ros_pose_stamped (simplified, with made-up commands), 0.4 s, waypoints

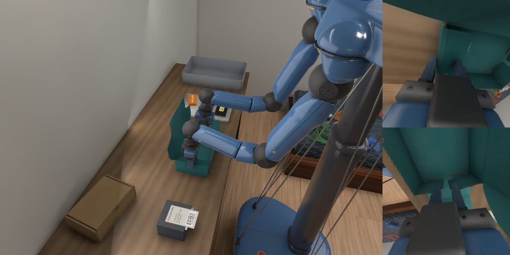R 502 -130 79, 2 0 -100, 100 -3 2, 28. L 504 92 66, 0 -12 -99, -1 -99 12, 46. Base. Camera 277 969 1004, 20 -75 -63, -96 -26 1
right_pose: {position: {x: 0.5017, y: -0.1302, z: 0.0792}, orientation: {x: 0.717, y: 0.696, z: 0.008, w: 0.008}}
right_gripper: {position: 0.0282}
left_pose: {position: {x: 0.5042, y: 0.0916, z: 0.0662}, orientation: {x: 0.998, y: -0.006, z: 0.000, w: 0.058}}
left_gripper: {position: 0.0459}
base: {forward: 0.0000, left: 0.0000, turn_left: 0.000}

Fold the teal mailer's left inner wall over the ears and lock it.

right_pose: {position: {x: 0.5026, y: -0.1312, z: 0.0712}, orientation: {x: 0.717, y: 0.697, z: 0.006, w: 0.005}}
right_gripper: {position: 0.0305}
left_pose: {position: {x: 0.5056, y: 0.0938, z: 0.0347}, orientation: {x: 1.000, y: -0.006, z: 0.004, w: 0.001}}
left_gripper: {position: 0.0458}
base: {forward: -0.0002, left: 0.0001, turn_left: 0.000}
